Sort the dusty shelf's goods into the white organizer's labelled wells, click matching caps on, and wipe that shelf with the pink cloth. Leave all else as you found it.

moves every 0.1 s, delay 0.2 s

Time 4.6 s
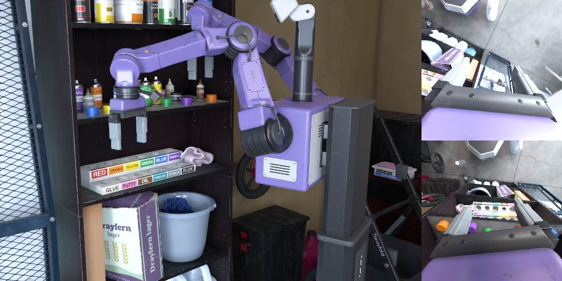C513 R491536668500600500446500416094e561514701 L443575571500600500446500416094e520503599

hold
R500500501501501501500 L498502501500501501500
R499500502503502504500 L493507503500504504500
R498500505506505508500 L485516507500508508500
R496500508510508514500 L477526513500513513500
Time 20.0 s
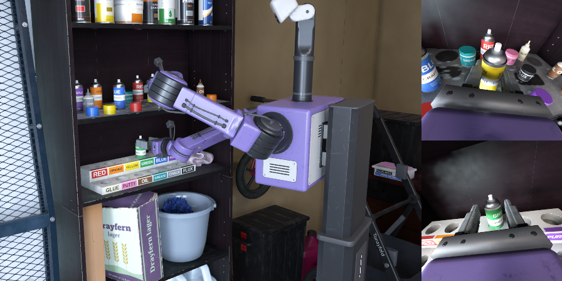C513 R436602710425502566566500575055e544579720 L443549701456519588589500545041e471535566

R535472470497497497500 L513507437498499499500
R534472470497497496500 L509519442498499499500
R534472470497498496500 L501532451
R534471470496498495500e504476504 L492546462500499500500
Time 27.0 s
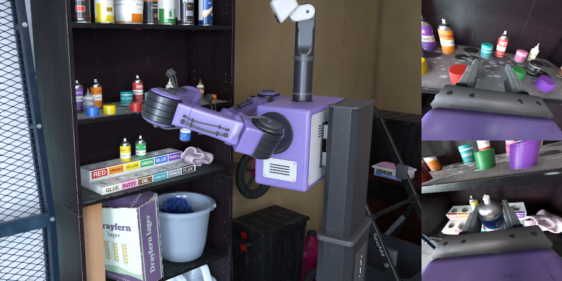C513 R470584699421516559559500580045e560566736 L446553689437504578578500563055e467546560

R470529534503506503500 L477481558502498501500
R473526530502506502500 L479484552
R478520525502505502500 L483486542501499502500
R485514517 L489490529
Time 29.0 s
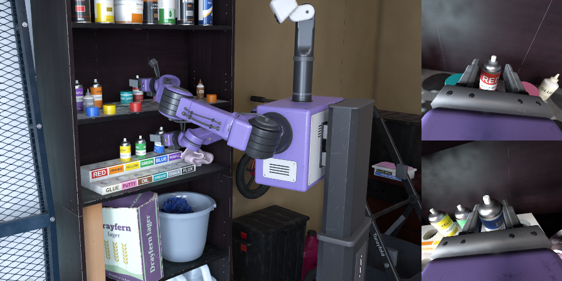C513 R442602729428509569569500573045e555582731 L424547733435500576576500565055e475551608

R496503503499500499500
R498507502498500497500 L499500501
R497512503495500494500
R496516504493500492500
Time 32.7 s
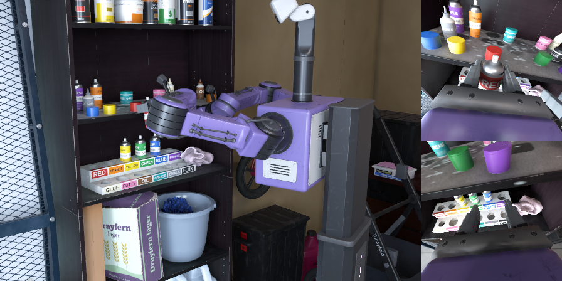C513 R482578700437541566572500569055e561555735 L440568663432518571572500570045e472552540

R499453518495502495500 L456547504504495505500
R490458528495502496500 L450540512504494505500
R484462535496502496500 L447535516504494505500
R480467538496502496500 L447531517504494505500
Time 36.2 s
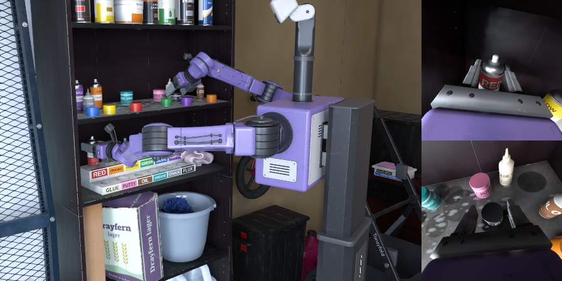C513 R463558734447557562576500565066e561557736 L385600682420500561561500580045e463572578

L500513499
L501513500
L501511500
L501508500
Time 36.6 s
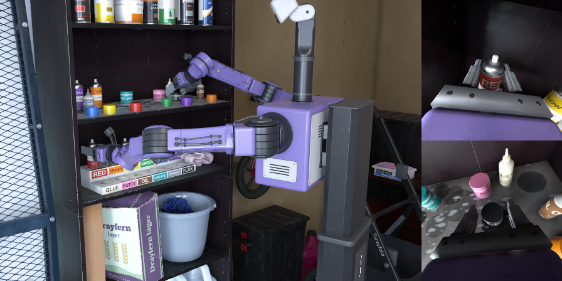C513 R463558734447557562576500565066e561558736 L385604682420500561561500580045e463575579

L500505500
hold
hold
hold
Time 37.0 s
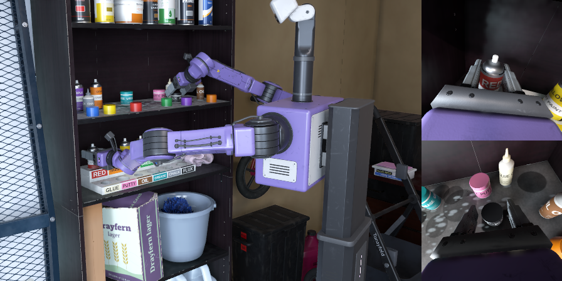C513 R463558734447557562576500565066e561558736 L385608682420500561561500580045e463576579

R500500500500500500460 L501500500500500500510
R500500500500500500460
R500499500500500500460
R500499500500500500490
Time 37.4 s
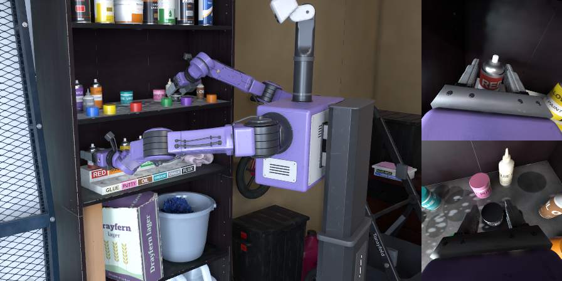C513 R463558734447557562576500565044e561558736 L385608683420500561561500580055e463576580

R501497500500500500490 L501499499
R504494499500500500490 L503498497
R513491497 L509493492500501500500
R526491495500499500500 L518488486500502500500
R539491492499498500500 L527482479499503500500
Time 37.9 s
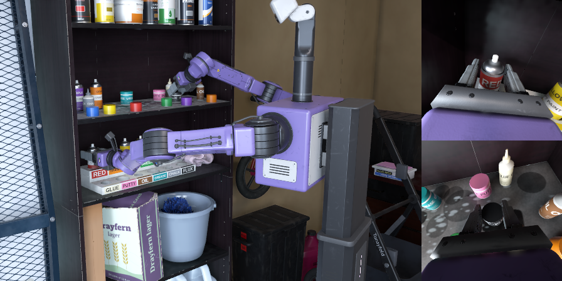C513 R463557734447557562576500565044e561557736 L385608682420500561561500580055e463576579

R549491488499497499500 L534478474499503499500
R554490480499497499500 L537474470499504499500
R553491470499497498500 L538471467499504499500e508486448
R549496460498497498500 L539470465499504499500
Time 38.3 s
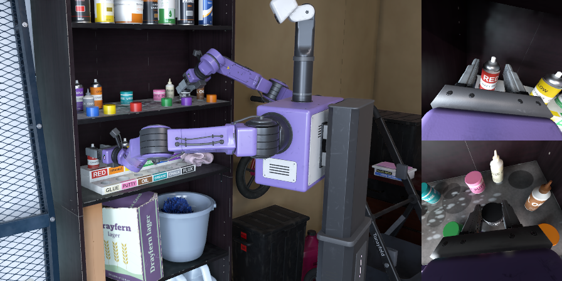C513 R477553731445558560574500567044e573554742 L395601675422501563563500578055e463570564

R542504454497496497500 L539469464499504499500
R533517456e504496500 L538469466499505499500
R522529465499498498500e498506501 L536470468499505499500
R511543476500499499500 L535469470499504499500
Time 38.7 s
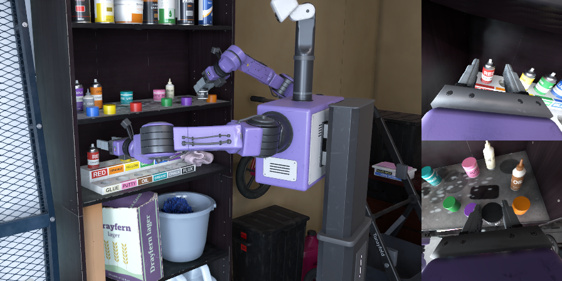C513 R493553717443560557571500571044e579550743 L408591662425503567567500575055e468565545

R500554487501500501500 L533466471499503499500
R491560496502501502500 L529460476499503499500
R485560504503502503500 L522452484499502499500
R480558509504502504500 L511447497499500499500
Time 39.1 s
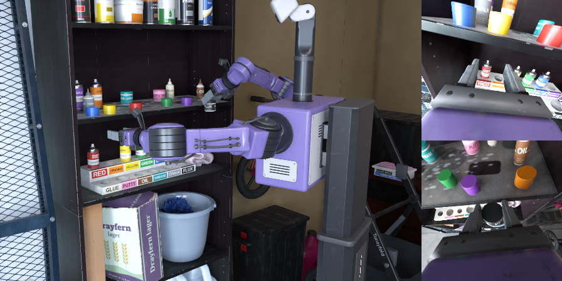C513 R497568709443560556570500571044e577557744 L421580651429504570570500571055e476563530

R476556514504503504500 L499447510499498499500
R474556516504503504500 L487452522500496499500
R472555518504502504500e492536496 L478458532500495500500
R472553518503502503500 L473465539500494500500
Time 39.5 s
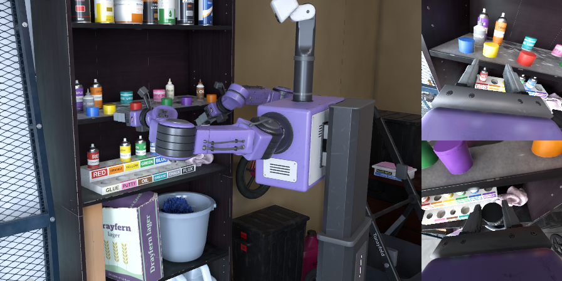C513 R490588712442554561573500569044e574568744 L424562651429506570570500572055e477557531

R471550520502502502500 L470472544499494500500
R470542522499502500500 L470478545499495499500
R469535523497501498500 L471482543499495499500
R472525522496501497500 L475487537500496499500
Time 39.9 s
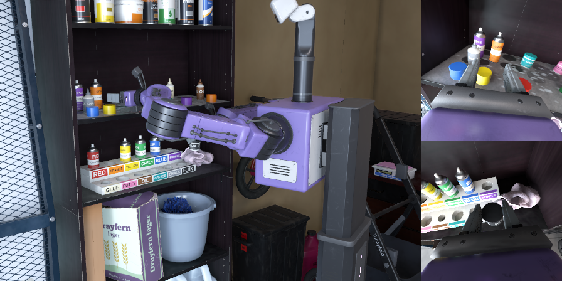C513 R481605718443551564575500567044e572577742 L416551662425507565565500576055e472549544

R476518519496501497500 L480490529500497499500
R483510514497501498500 L486494520500498500500
R489505509497500498500 L492496512
R495501504 L496498506500499500500
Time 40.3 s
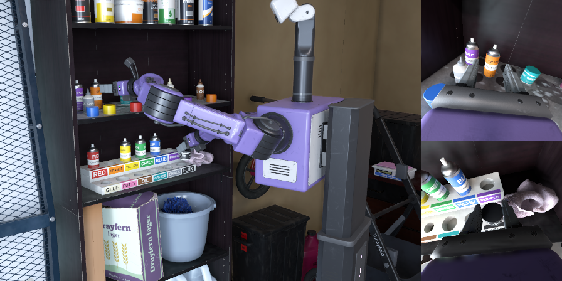C513 R470616727446555563576500565044e569584740 L406545677421509561561500579055e468543563

hold
R500500501
hold
hold
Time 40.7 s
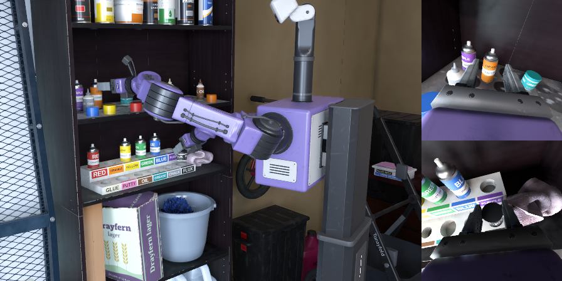C513 R468617728446558562576500565044e568584740 L404544679421509560561500580055e468542565

hold
hold
hold
L500501499
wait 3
R500505500 L495503504
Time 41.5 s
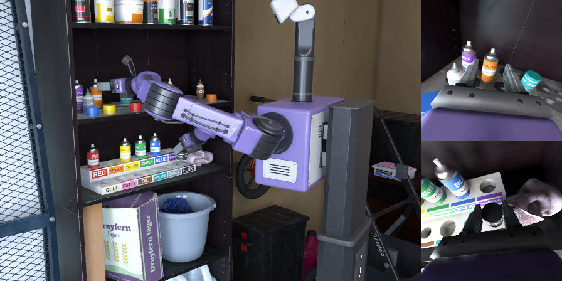C513 R468617728446557562576500565044e569584740 L404544679421509560561500580055e468542565

R499509500 L489507509499499500500
R499513500 L480512515
R499513501 L475515519
R500513500 L472513521
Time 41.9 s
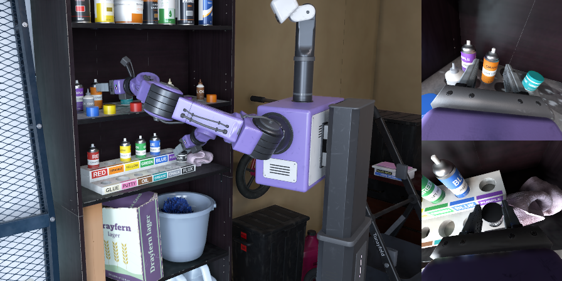C513 R468619728447557562576500565044e568585739 L402546681420509560560500580055e468543566

R500512500 L473509520
R501512499 L478504516
R500512500 L484502512501501500500
R500511500 L490501508
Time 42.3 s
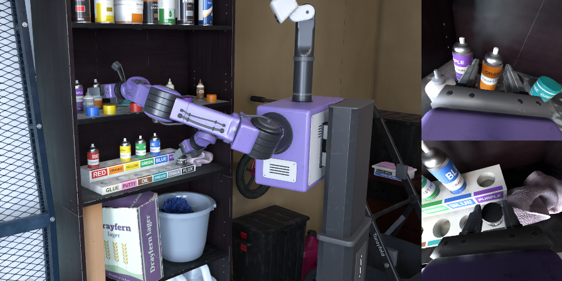C513 R468624728447558562576500565044e569587739 L391550689420509559560500580055e467546578

R500509500 L493501505
Re501506498
hold
R500502500
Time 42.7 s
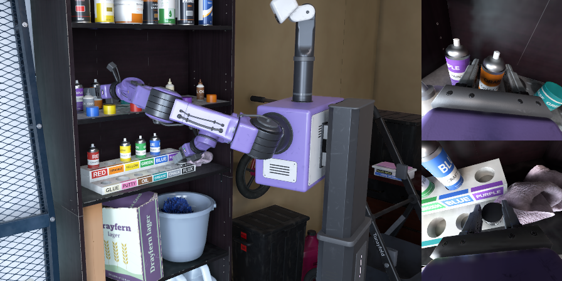C513 R468627728446557562576500565044e569589738 L388551691421509560560500580055e466548581

hold
hold
R500502500500500500515 L500500500500500501460
L500500500500500501460
R501501500 L500500500500500500460
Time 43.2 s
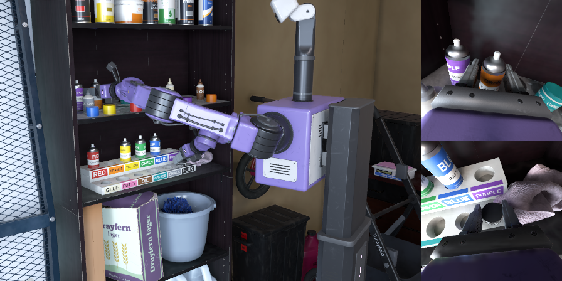C513 R468627728446557562576500565044e569590738 L389551691421509560560500580055e466547581

L499500500500500500490
L500499500500500500490
R502498498 L502496499500500500490
R504493495 L507491497
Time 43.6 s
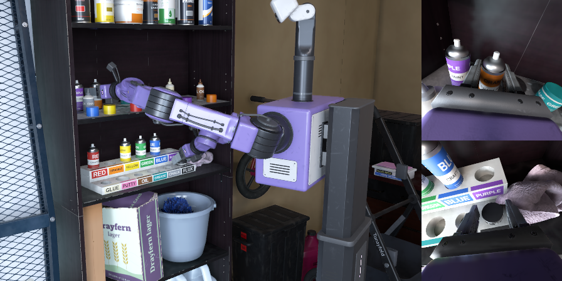C513 R468628728446557562576500566059e569590738 L388551691421508560560500580045e466547581

R510482487501500502500 L517487490499501499500
R516469480503499503500 L529484483498502498500
R522457472504499504500 L539483477497503497500
R524450470504499503500 L545481473498503497500
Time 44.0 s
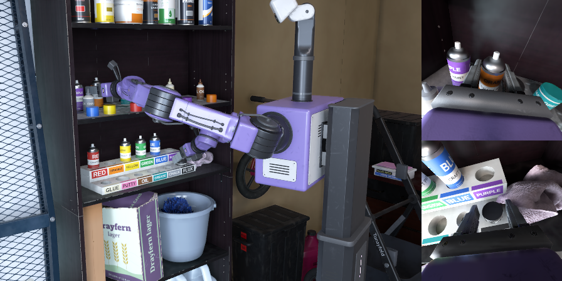C513 R470624726446556563576500566059e569587739 L392548689421509561561500579045e467544576

R524446469502499502500 L546483471497503497500
R522444472502498501500 L545486469497503497500
R520442473e494466501 L543493466497503496500
R519441474500498500500e494464498 L542501463497503496500
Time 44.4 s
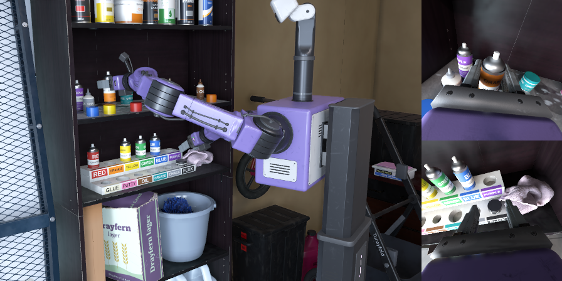C513 R478607715443552564574500567059e568576741 L407542680424514563564500577045e470539562

R519441474e494464497 L540511461497503497500
R517439476500498500500e496457495 L538519462498503497500
R512438482e497459494 L534532466499503498500
R505437490e498461492 L529543472499503499500
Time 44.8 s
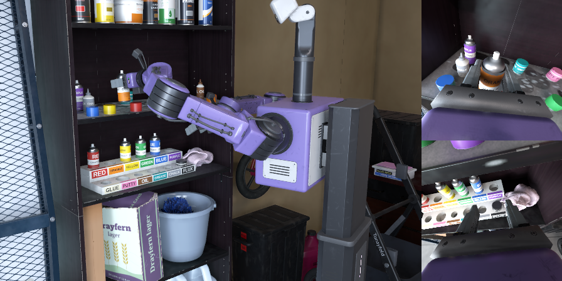C513 R485587706441551562573500569059e566563740 L421543667426519565566500575045e474540546

R493439504500502500500e497469491 L522553479500503501500
R482445517501505501500 L517561487501503502500
R473453530502509501500 L509565496503503502500
R469461539503512502500 L501565504503502502500
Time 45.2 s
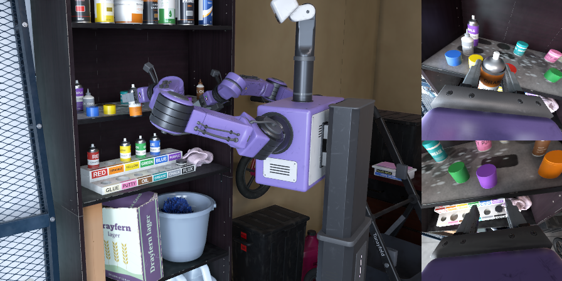C513 R486565704441551563573500569059e565551737 L431558657429519568569500572045e476550535

R468470546503515502500 L490561516503501502500
R469477550503516503500 L481555526502500503500
R471483552503516503500 L473547536502499503500
R473487553503516502500 L469541540502499503500
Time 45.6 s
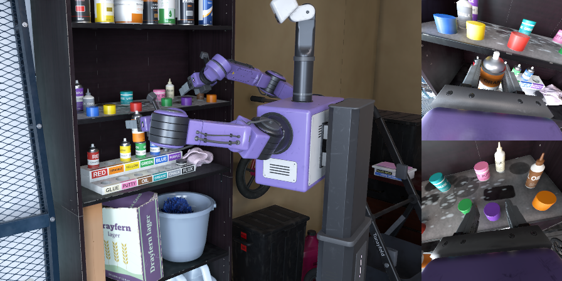C513 R477553715448548571581500559059e563546734 L432577658430515570570500571045e473556537

R475489551503516502500 L467536542502499502500
R478490547503515502500 L468532540502499502500
R482491538503512502500 L473525533
R486494528503509501500 L480518524501499501500
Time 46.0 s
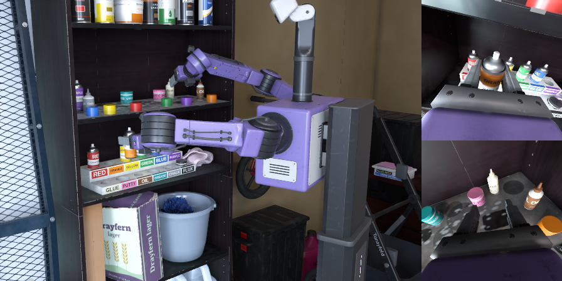C513 R466547736465545582592500540059e556545727 L420595673429511569570500572045e464562558

R492497517502506501500 L488510515501499501500
R496498509 L493504508
R499499504
R499499501501500500500
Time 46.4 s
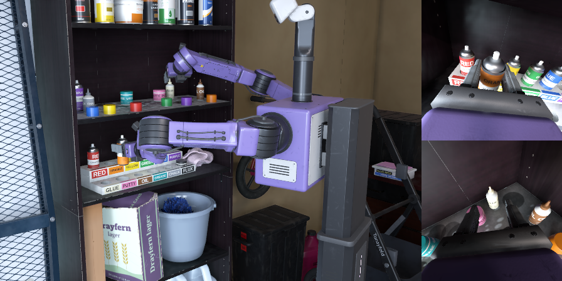C513 R461545745473543586595500530059e552545724 L413602681428509569569500572045e463565566

hold
hold
hold
hold
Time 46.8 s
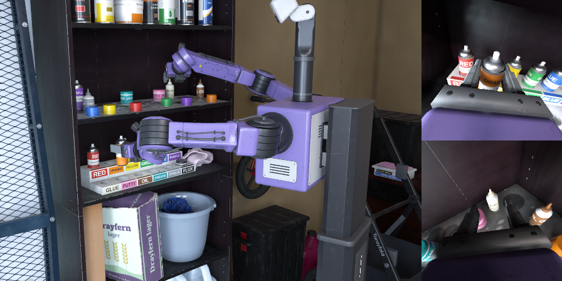C513 R461544746474542587596500529059e552545723 L413602682428509568569500573045e463566567

hold
R499504507500500500487 L492500508
R496509515 L484500516
R493514524 L474501524
R490518530 L471502528
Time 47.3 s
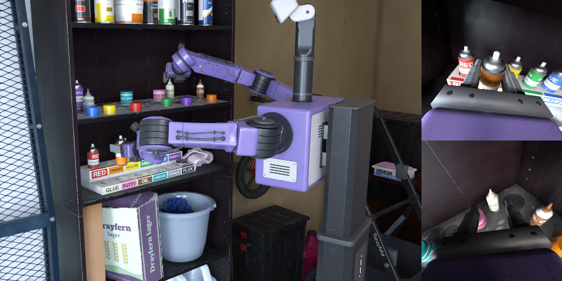C513 R460545747474542587596500529059e551546724 L410602684428508568569500573045e463566570

R490519533e497521505 L472503526
R490519531 L478501522
R493516525 L486501514
R495512519 L492500508
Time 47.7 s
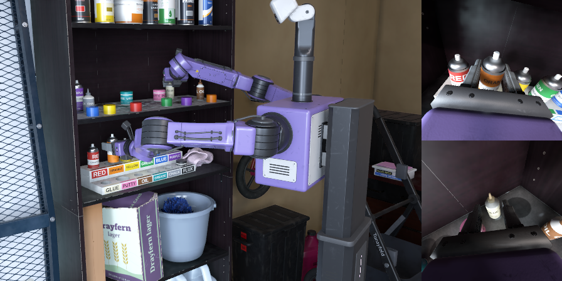C513 R457551757474542587596500529046e551550725 L401602692428509568569500573045e463568578

R497507512 L497502502
R498504507 L499505500
L500509500
L500512500
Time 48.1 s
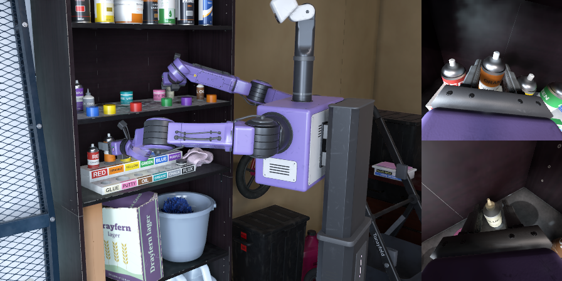C513 R455555764474542587596500529046e550555726 L398603695428509568569500573045e463570583

L500513500
L501512500
L501511500
L501508500
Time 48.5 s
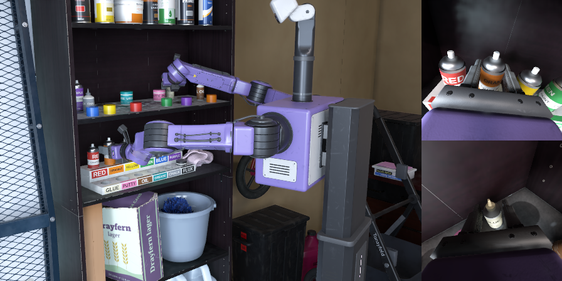C513 R455556764474542587596500529046e550556726 L398608695427509568569500573045e463572584

L500505500
hold
hold
R500500500500500500460 L500500500500500500510
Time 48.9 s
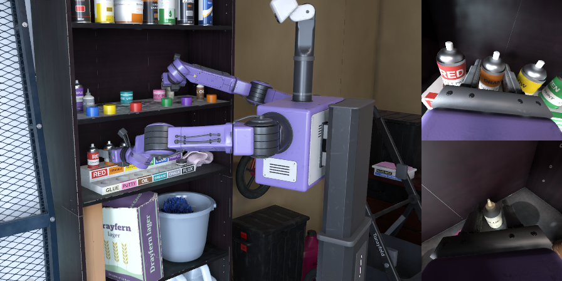C513 R455556764474542587596500529046e550556726 L398610695428509568569500573045e464574584

R500500500500500500460
R500500500500500500466
hold
R501499499 L501500499
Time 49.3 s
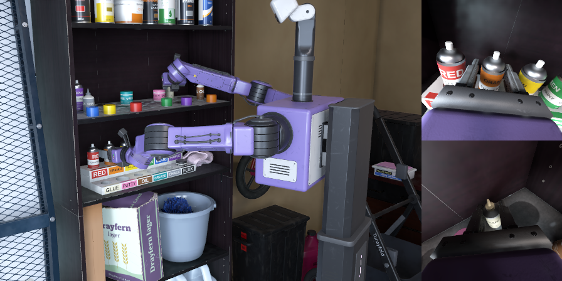C513 R455555764474542587596500529033e550556726 L398610695428509568569500573055e464574584

R501495497500499500500 L503499498
R503491492500498500500 L506498495
R507486479500496500500 L513494488
R511484466500493500500 L520490481500501500500
R513483453500490500500 L524485474500502500500
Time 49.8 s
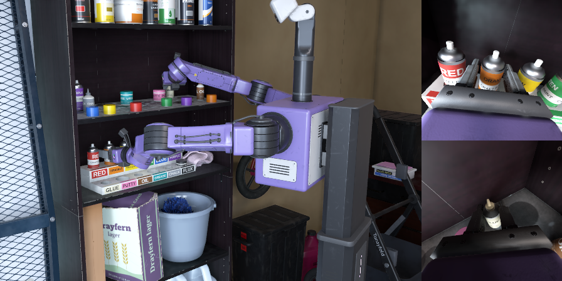C513 R456553762472542586595500531032e551554726 L400610694428509568569500573055e463573582

R513483445500489500500 L525483471
R511484439500487500500 L522482469499502499500
R508486436500487500500 L520481468
R506488434500486500500e500490496 L517480468498501498500
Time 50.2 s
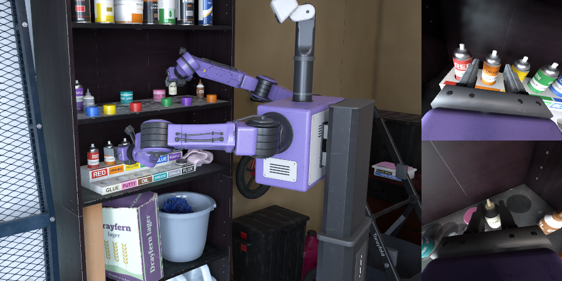C513 R460547744461541582590500543032e556550729 L409604684429509570570500571055e463568569

R504490433500486500500e496492493 L516478469497501498500
R503492432500485500500 L514477470497501497500
R502496432500485500500 L513476470497502497500
R502503432499485499500 L513476469497501496500
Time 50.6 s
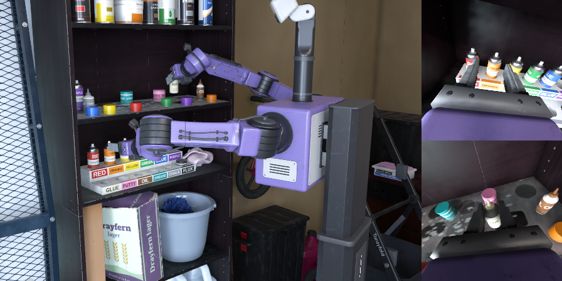C513 R462544720447541574581500558032e555546728 L414597673430513570571500570055e465562556

R501511432499485499500 L513476469496501496500
R499518434499485499500 L513476470496501496500
R496526438499485499500 L512476471496501496500
R492533443499485500500 L511476471496501496500
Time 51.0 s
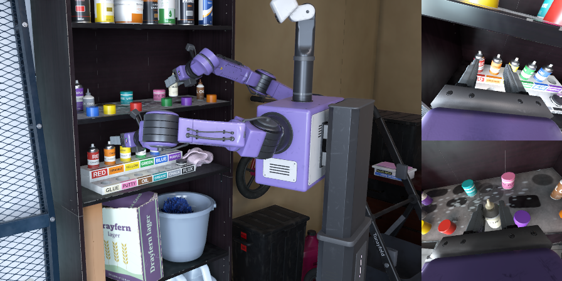C513 R462546696435542563570500572032e551545723 L419589662432519571572500569055e470557543

R487540448500485500500e480530488 L510476472496501496500
R482545454501485501500 L509475474496500497500
R477549460501485501500 L507474477496500497500
R472551468501485502500 L502472482496499497500
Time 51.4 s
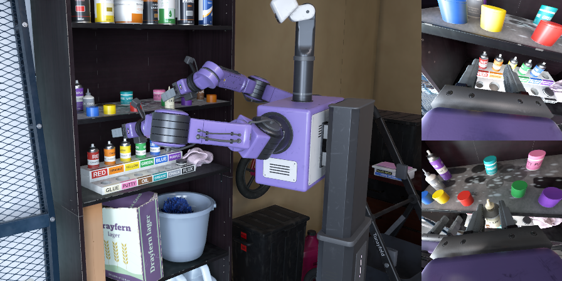C513 R459557679426542552557500582032e546551720 L422581653433525570573500569055e475555535

R467552474501485502500 L498471487497499497500
R462551481501485503500 L494471493497498497500
R458550485501485503500 L491472496497497497500
R456548489501485503500 L488473500497496497500
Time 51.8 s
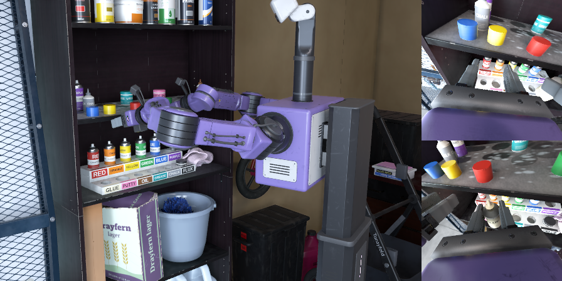C513 R449575668417540539542500591032e540566716 L423571647434530569572500569055e480553528

R454547491500485503500 L485474503497496497500e496483513
R453545493500485503500 L483476506497495497500
R452544494500485502500 L481477509497495497500
R452542496500485501500 L480479510498495497500
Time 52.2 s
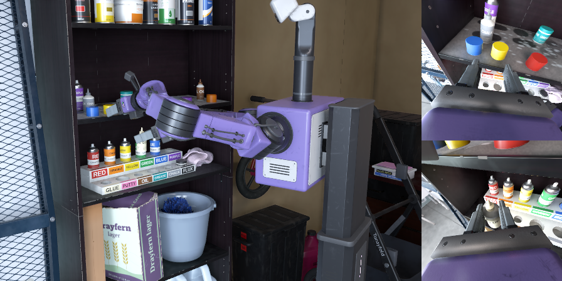C513 R433592663410537524525500597032e539581712 L419562647432535565569500572055e480548530

R453538498500485499500 L480480510498495498500
R454533501500486498500 L482483510498495498500
R456527503500486497500 L483484509498495498500
R462521504500488496500 L486487508499496498500
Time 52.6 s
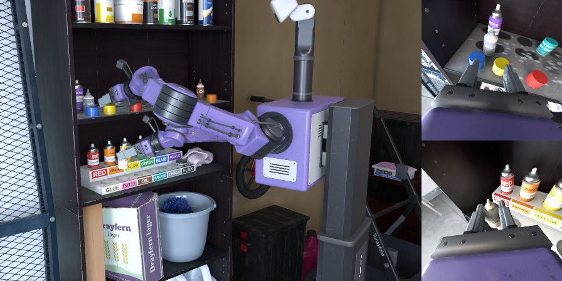C513 R414608661408538505506500600032e537591702 L411554651429540559564500577055e478539540

R470514505500490497500 L489489506499497499500
R481507504500494498500 L493493504
R489503504 L496496502
hold
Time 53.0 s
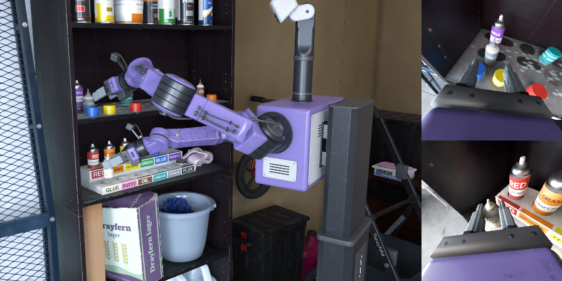C513 R403614662409541494493500600032e533588693 L406550653428542555561500579055e477536545

L500499500500500500500
hold
R500500501
hold
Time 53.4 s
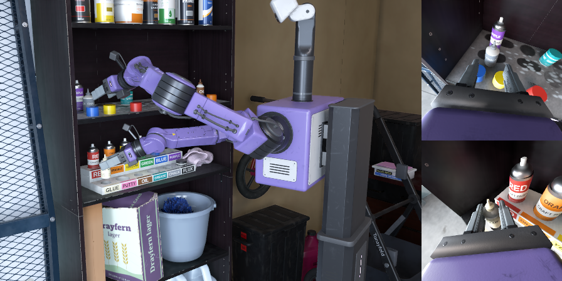C513 R401615663409542493492500600032e532587689 L406550653428542555561500580055e477535546

L499500501500500500495
R500504500 L494502505
R500509501500499500500 L487504510
R500513501 L480506516
R500513501 L474507520
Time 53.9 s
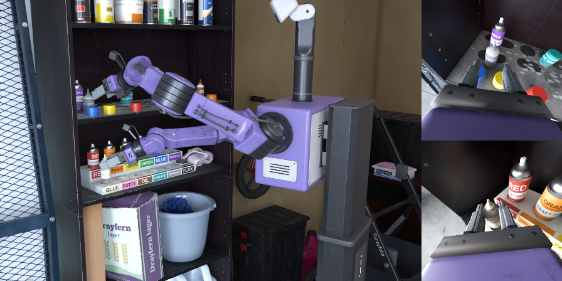C513 R401616663409542493492500600032e532587688 L405550654428542555560500580050e476535548

R500512500 L471509522
R500512500 L472510522
R501513500 L478509517
R501512500 L484508513
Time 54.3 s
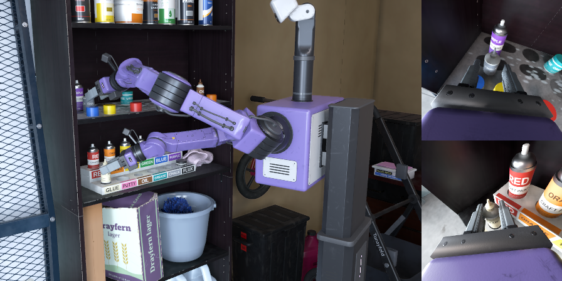C513 R401620663409542492491500600032e532589687 L395553661428542555561500580050e472535558

R501511500 L491506507
R500508500 L495504504
R500505499 L498501502
R500502500
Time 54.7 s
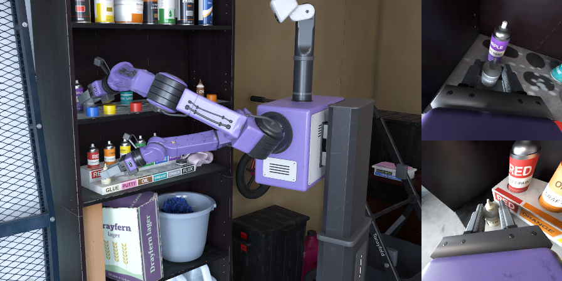C513 R401625663409542492491500600032e532590685 L390556666428542555561500580050e471537562

hold
hold
R500500501500500500515 L500500500500500500460
L500500500500500500460
L500500500500500499462
